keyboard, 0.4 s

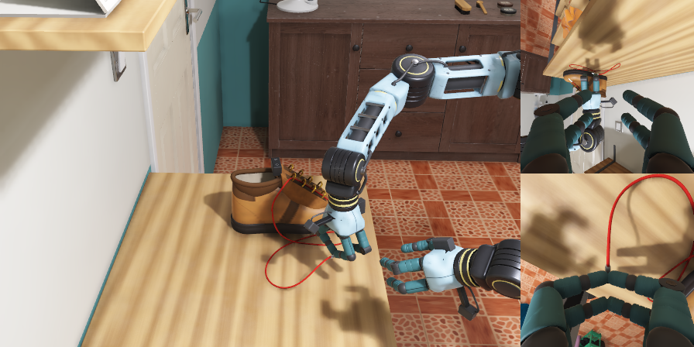R 170 809 1019, 6 100 3, -54 1 84, 0, tips 19 -6 109, 19 8 108, -19 5 108, -19 -6 108. L 243 688 839, -57 50 66, -76 0 -65, 41, tips 19 28 131, 19 -28 131, -19 -29 131, -19 28 131. Base. Camera 875, 0 51 86, 100 0 0

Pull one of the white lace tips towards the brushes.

R> a1 r51 w14 q6 middle 0 -1 -1 ring 0 1 0 L> x1
